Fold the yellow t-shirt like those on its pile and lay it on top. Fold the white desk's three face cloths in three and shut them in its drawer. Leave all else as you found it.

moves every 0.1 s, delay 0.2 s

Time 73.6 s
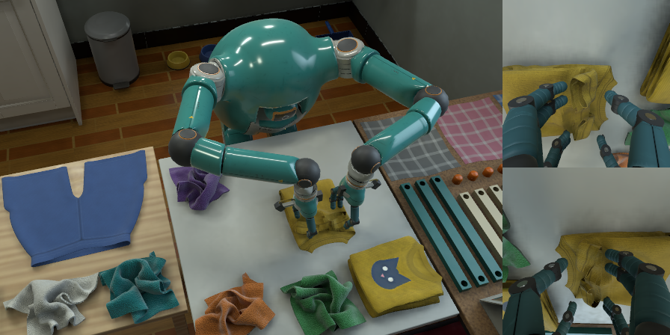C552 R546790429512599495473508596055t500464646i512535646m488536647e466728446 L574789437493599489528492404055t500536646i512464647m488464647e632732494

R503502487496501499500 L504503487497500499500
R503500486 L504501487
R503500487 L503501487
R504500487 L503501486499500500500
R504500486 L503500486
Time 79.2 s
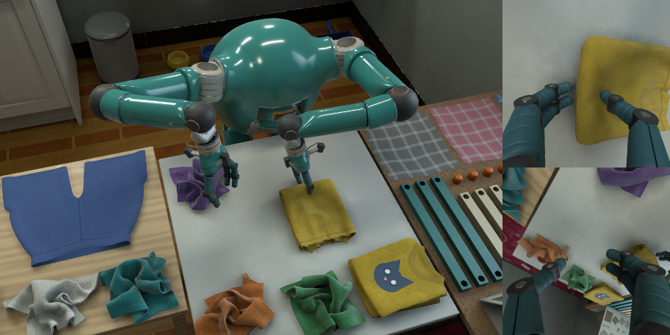C552 R489753430521595478544510589059t500461646i512537646m488537647e414720477 L550794466528595487528479406040t500529645i512472646m488472646e606724483

L500505500
L500505500
L500505500
L500504500
L500504500
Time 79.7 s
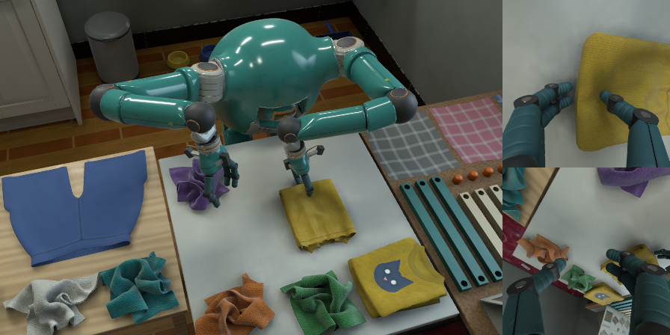C552 R489753430521595478544510589059t500461646i512537646m488537647e414720477 L550796466528595487528479406040t500529645i512472646m488472646e605725482

L500500500
Lm500499501
Lm500499501
hold
hold
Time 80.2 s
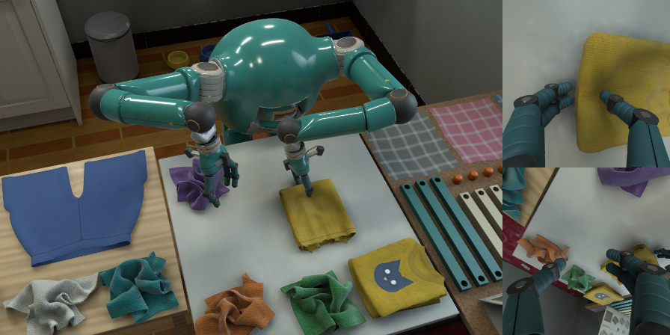C552 R489753431521595478544510589059t500461646i512537646m488537647e413720477 L550797466528595488528479406040t500529645i512472646m488472646e606726482

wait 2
L500501499
Lm500499501
L501502500
hold
L501502500500500499500
L501502499t500498500i500501500m500501500
L501502498t500492498i500505499m500506499
L501502497t500485495i500511497m500512497
Lt500476491i500519495m500519495
L501500498t500480492i500516495m500516495
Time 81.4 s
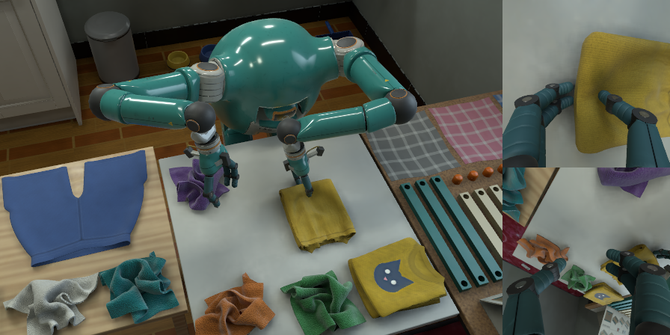C552 R489753431521595478544510589059t500461646i512537646m488537647e414720477 L550797466529595488528479406027t500521644i512477645m488478645e605726482

L501501498t500490497i500509498m500509498
L501502498t500498502i500504501
L501502498t500502503i500500502m500501501
L501502497t500503503m500500502
L501502497t500503503i500499502
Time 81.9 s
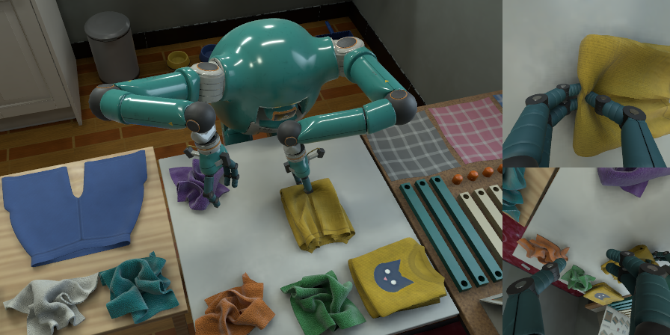C552 R489753430521595478544510589059t500461646i512537646m488537647e414720477 L551798465529595488527479406000t500507640i512489644m488490643e606726482

L501502498m500500501
L501501498t500502502m500499501
L501501497t500498499i500503499m500502500
L501501497t500498499i500503499
L501502497t500493497i500506498m500505499
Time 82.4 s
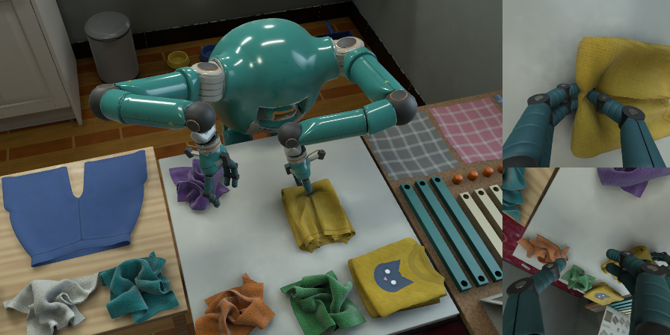C552 R489753431521595478544510589059t500461646i512537646m488537647e414720477 L551798463529595488527479406003t500510643i512488645m488490644e606727482

Lt500488495i500510496m500509497
L501501498t500481490i500515493m500515494
L501501497t500479488i500517492m500517492
Lt500479488i500517492m500518492
L501501498
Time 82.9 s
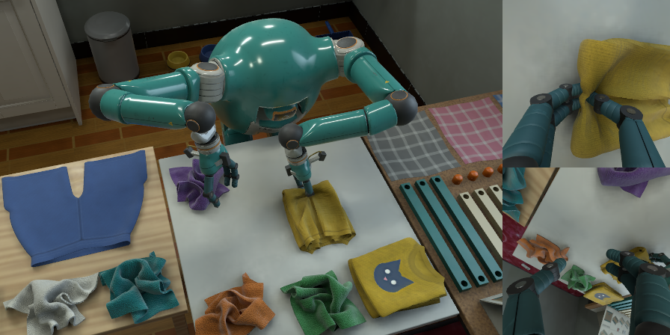C552 R489753431521595478544510589059t500461646i512537646m488537647e414720477 L552799462529595488527479406000t500506642i512492644m488492644e606727482

L501501498t500479487
Li500518491m500518491
L500502499
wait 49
L500496499
L500490499499500500500
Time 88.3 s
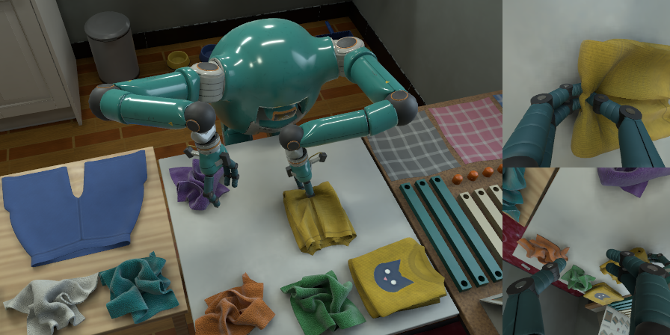C552 R489753431521595478544510589059t500461646i512537646m488537647e414720477 L552799462529595487527479406000t500505642i512492644m488493644e606727482

L500483498498500500500
L501478496498500499500
L502473494498500499500
L502469492497500499500
L502469491497500499500
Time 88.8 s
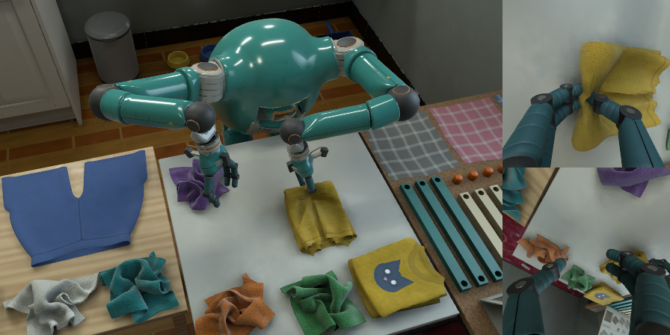C552 R489753430521595478544510589059t500461646i512537646m488537647e414720477 L553789460530594485527476407000t500505642i512492644m488493644e607722484

L502470490498501499500
L503471488i500517492
L503472485501500501500
L504473483503500501500
L505474481
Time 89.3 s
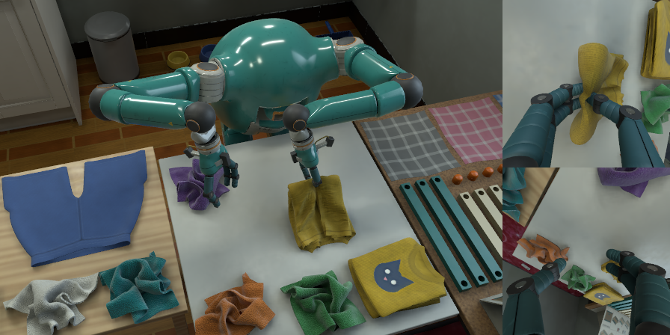C552 R489753431521595478544510589059t500461646i512537646m488537647e414720477 L554774454531593482526473407000t500505642i512492644m488493644e607715486

L504474480502500500500
L505474479503500500500e492489503
L506475478503500501500e490484505
L506474478504501501500e488485505
L505474476505501501500e483492501
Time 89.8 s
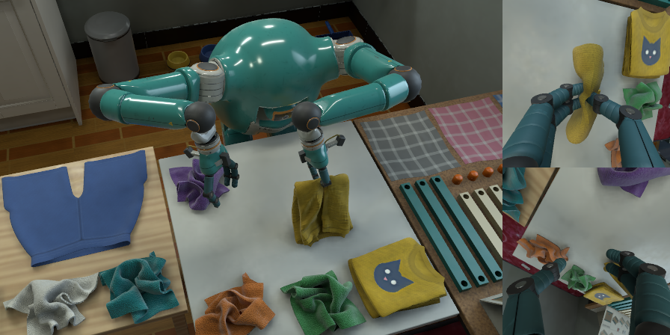C552 R489753430521595478544510589059t500461646i512537646m488537647e414720477 L558758443529595488527480406000t500505642i512493644m488493644e604709488

L506474475505502501500
L507475476506502501500
L508477480506502501500
L509481485504504501500
L511484489503507500500
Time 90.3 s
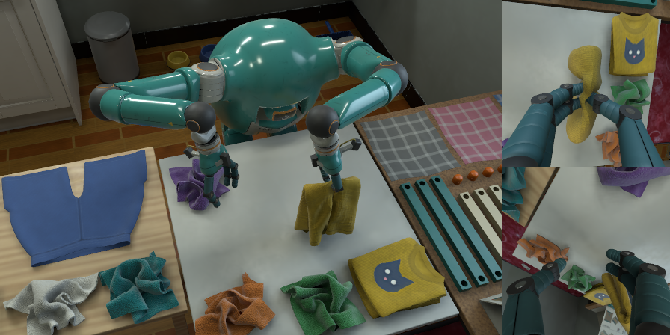C552 R489753430521595478544510589059t500461646i512537646m488537647e414720477 L561745432526597497525491404000t500505642i512492644m488493644e595706488

L512486491502509500500
L512487493502510500500
L514488493502511500500
L514490494502511500500
L513492496502510500500
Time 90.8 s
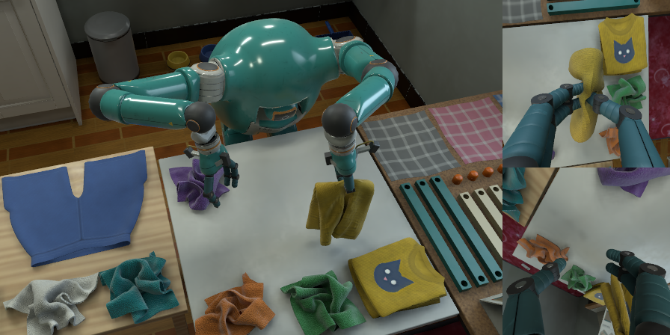C552 R489753430521595478544510589059t500461646i512537646m488537647e414720477 L568737427525597499510497401000t500505642i512492644m488493644e588705488

L511494497501508500500
L509496498501506500500
L506498499501504500500
L503500499
hold
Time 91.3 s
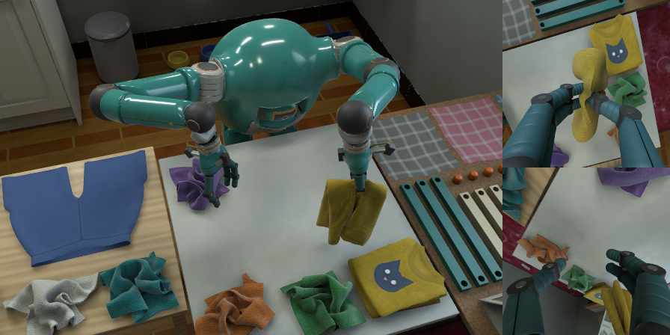C552 R489753430521595478544510589059t500461646i512537646m488537647e414720477 L574733425524597499494500400000t500505642i512493644m488493644e589704488

L500500500
hold
hold
hold
L500500500500501500500
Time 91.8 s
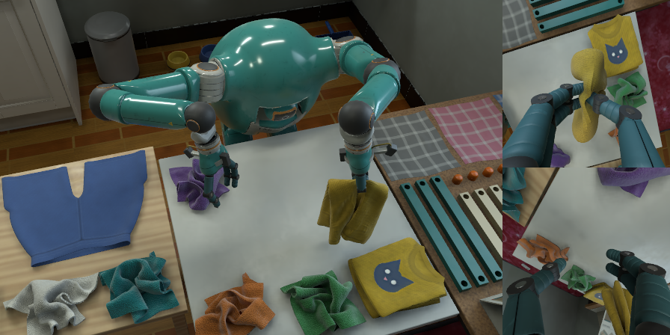C552 R489753430521595478544510589059t500461646i512537646m488537647e413720477 L574734425524597499494500400000t500505642i512493644m488493644e590705488

hold
hold
hold
hold
hold
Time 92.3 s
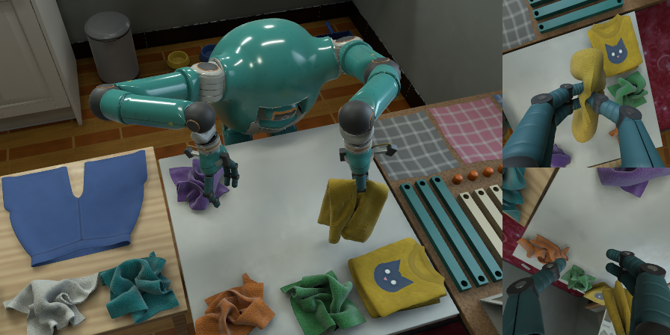C552 R489753430521595478544510589059t500461646i512537646m488537647e414720477 L574734425524597498493500400000t500505642i512493644m488493644e590704488

hold
hold
hold
hold
hold
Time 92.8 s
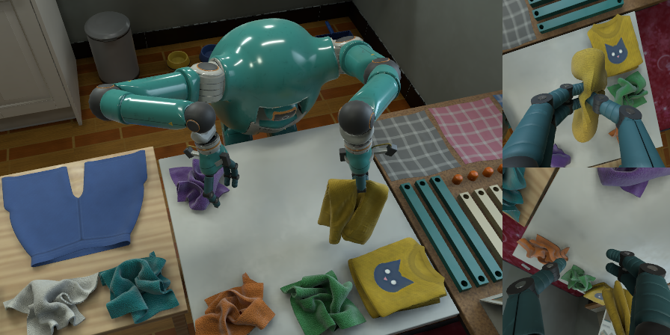C552 R489753430521595478544510589059t500461646i512537646m488537647e414720477 L574734425524597498493500400000t500505642i512493644m488493644e590705488

hold
hold
hold
hold
hold
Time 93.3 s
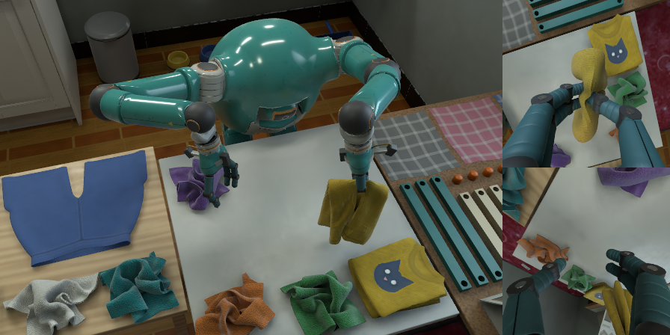C552 R489753430521595478544510589059t500461646i512537646m488537647e414720477 L574734425524597498493500400000t500505642i512493644m488493644e590705488

hold
hold
hold
L502499500500501500500
L505499499500503500500
L509499498500506500500
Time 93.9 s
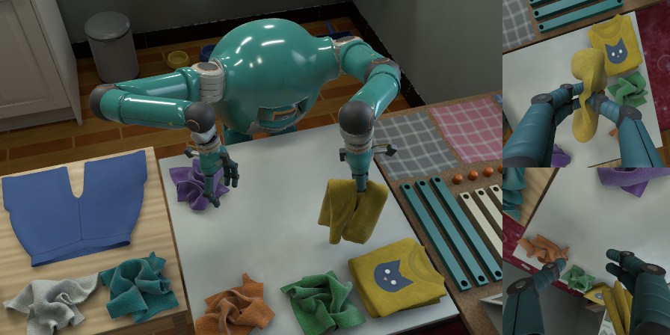C552 R489753430521595478544510589059t500461646i512537646m488537647e414720477 L575733425524597498492500400000t500505642i512493644m488493644e590704488

L512499498500507500500
L514498497500509500500
L515498496500510500500
L516499496500510500500
L516499497500510500500
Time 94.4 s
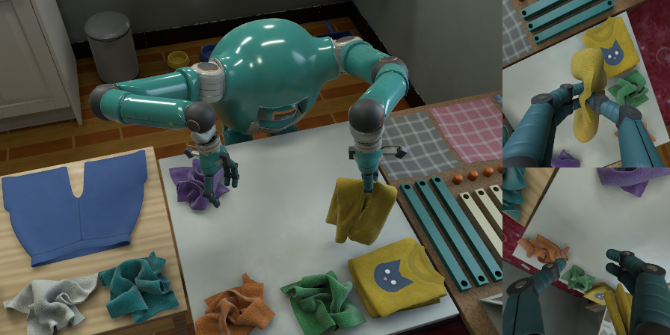C552 R489753430521595478544510589059t500461646i512537646m488537647e414720477 L581733423524597495478500403000t500505642i512493644m488493644e596704489

L516498497500511500500
L516498497500511500500
L516499497500510500500
L516498496500510500500
L516498496499510500500
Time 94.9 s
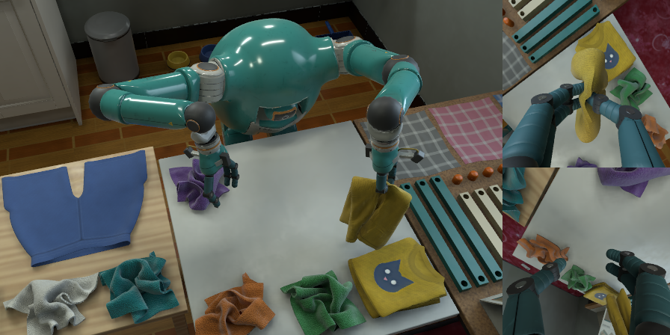C552 R489753430521595478544510589059t500461646i512537646m488537647e413720477 L590732422522597490459500409000t500505642i512493644m488493644e604704491

L516498497499511500500
L517498497500511500500
L516498496500510500500
L516498496500510500500
L516498497500510500500
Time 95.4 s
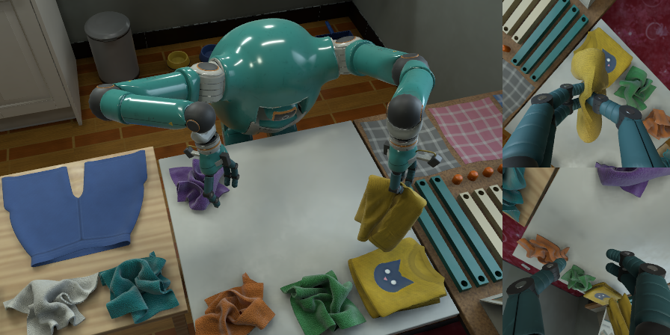C552 R489753431521595478544510589059t500461646i512537646m488537647e413720477 L598731420520597486443500418000t500505642i512493644m488493644e609704492

L515499497500509500500
L512499497500508500500
L509499498500506500500
L506499499500504500500
L503499500500503500500
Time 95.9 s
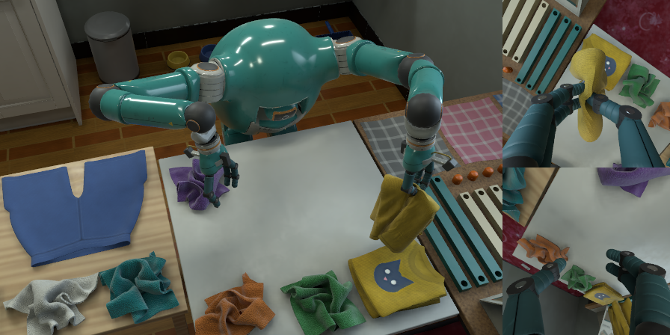C552 R489753430521595478544510589059t500461646i512537646m488537647e414720477 L606731419517597483430500429000t500505642i512493644m488493644e613705494

L501500500500501500500
L500500500
hold
hold
hold
L502500501 B500500498
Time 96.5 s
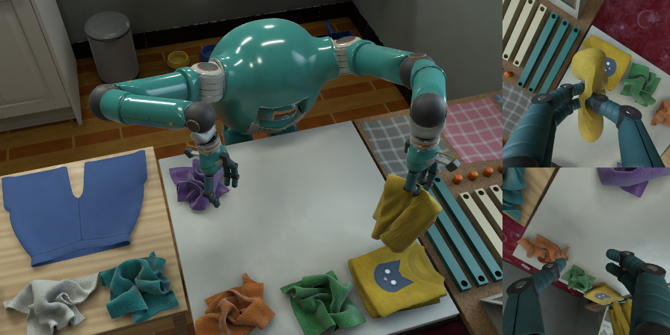C552 R489753430521595478544510589059t500461646i512537646m488537647e414720477 L607730419517597483428500431000t500505642i512493644m488493644e614705494

L505500503500499500500 B500499496
L508500505 B500498494
L511499506500498500500 B501498492
L513499507500498500500 B501498489
L516500508500498500500 B501497487
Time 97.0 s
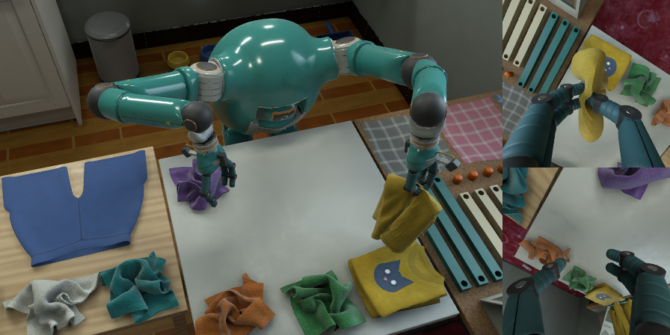C552 R487753431521595478546510588059t500461646i512537646m488537647e412720478 L607730419517597482428500431000t500505642i512493644m488493644e615705494

L518500510500497500500 B501497486
L520499512500496500500 B501496484
L523500513500496500500 B501496482
L524500513500496500500 B501496481
L525500514501496500500 B501495479
